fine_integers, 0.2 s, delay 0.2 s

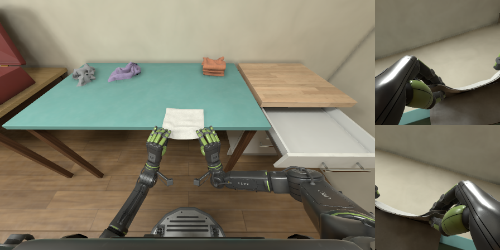R 449 -53 804, 89 42 17, -16 -7 99, 4, tips 15 37 124, 22 55 127, 3 56 127, -14 56 124, -28 91 109. L 450 89 801, 89 -41 17, 15 -7 -99, 2, tips 15 -39 125, 22 -56 127, 3 -56 127, -14 -58 124, -28 -91 109. Base. Head 0 48. Camera 99 0 1249, 67 0 -74, 0 -100 0
44890,-5276,80398,8694,13663,16264,368,1527,3692,12430,2173,5476,12665,337,5645,12685,-1359,5624,12360,-2847,9104,10864,45046,8875,80050,-8787,13694,-16225,164,1486,-3914,12462,2168,-5561,12684,334,-5594,12694,-1374,-5794,12399,-2850,-9104,10864,0,0,0,12,8366

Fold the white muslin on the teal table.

44429,-5245,79836,8678,13680,16281,7786,1527,-108,12430,2065,9388,12515,364,9379,12485,-1299,9114,12193,-2754,9536,10715,44624,8839,79452,-8782,13702,-16218,7840,1510,73,12426,2133,-9354,12562,367,-9457,12500,-1284,-9094,12228,-2782,-9571,10694,-2,6,1,17,8368
